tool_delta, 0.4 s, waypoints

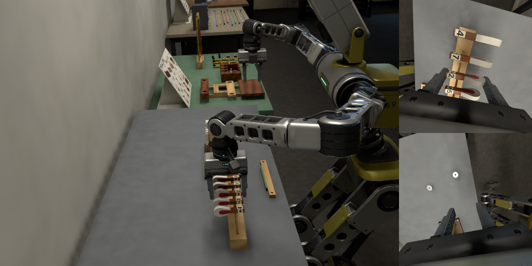R 188 520 1568, 0 100 0, 100 0 -1, 48. L 42 629 911, 3 100 -1, -100 3 1, 79. Base. Camera 1522, -3 43 90, 100 6 0

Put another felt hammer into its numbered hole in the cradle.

L500499477500500500488 B500500500
